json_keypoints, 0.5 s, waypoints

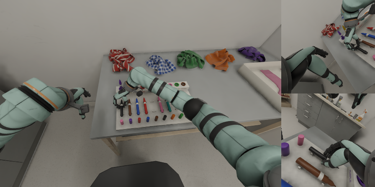R 471 47 29, -26 0 -96, 0 100 0, 14, tips 13 27 105, 20 54 105, 6 52 106. L 400 170 177, 0 0 -100, -100 0 0, 81, tips 13 10 103, 18 -89 104, 3 -90 105. Base. Camera 152 -10 540, 61 -9 -79, -13 -99 2
{"right": {"points": [502.1, 46.5, 144.6, 470.6, 29.8, 28.8, 470.7, 63.6, 28.8], "thumb": [12.7, 26.5, 104.9], "index": [20.5, 53.6, 105.5], "middle": [5.5, 52.3, 105.9]}, "left": {"points": [400.1, 170.5, 296.9, 349.3, 170.3, 177.1, 449.9, 170.5, 176.7], "thumb": [12.7, 10.3, 103.3], "index": [17.8, -89.1, 104.2], "middle": [3.4, -89.6, 105.2]}, "base": [0.0, 0.0, 0.000]}

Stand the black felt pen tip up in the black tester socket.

{"right": {"points": [501.6, 46.4, 142.8, 470.6, 36.7, 26.8, 470.7, 56.7, 26.9], "thumb": [13.6, 36.8, 102.7], "index": [20.4, 47.6, 105.5], "middle": [5.2, 46.2, 104.3]}, "left": {"points": [399.6, 170.0, 296.7, 349.2, 170.2, 176.8, 449.8, 170.3, 176.7]}, "base": [0.8, 0.2, 0.000]}
